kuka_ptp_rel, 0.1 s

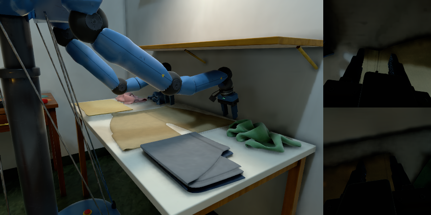R joints 0 50 50 0 -81 0, 774 -211 44, 33 0 -95, 1 -100 0, 50. L joints -1 37 76 0 -104 1, 672 202 42, 16 0 -99, 0 -100 0, 50. Torso joints 556. Base. Camera -97 -905 350, 52 82 -25, 84 -54 0

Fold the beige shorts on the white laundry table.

R: PTP_REL {A1 0.02, A2 0.62, A3 -2.27, A4 0.01, A5 1.65, A6 -0.01}
L: PTP_REL {A1 0.00, A2 0.42, A3 -1.70, A4 0.01, A5 0.96, A6 -0.01}
